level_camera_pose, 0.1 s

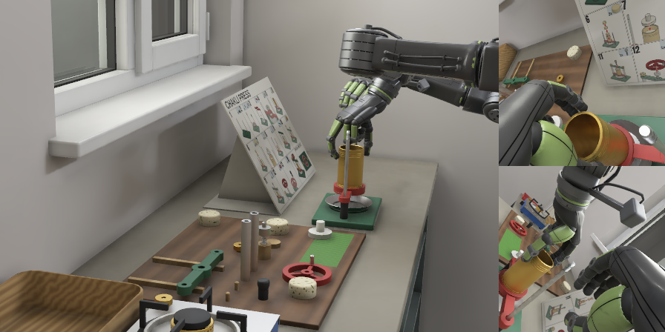R 276 382 1957, -44 81 -40, -36 -57 -74, 30, tips 15 25 124, 21 69 126, 4 69 125, -12 70 122, -28 72 109. L 245 433 1814, -1 100 2, 94 0 34, 65, tips 15 -7 125, 24 -87 126, 7 -87 126, -10 -40 66, -21 -39 60. Base. Camera 588, 1 25 97, 100 -2 0
R569595739456581460464443426030t500500500i500500500m500500500r500500500l500500500 L561608703499600502594500534065t500500500i500500500m500500500r500500500l500500500 B500500500

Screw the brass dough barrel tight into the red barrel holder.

L561608703500600501578499563065i500499500r500501499l500501499
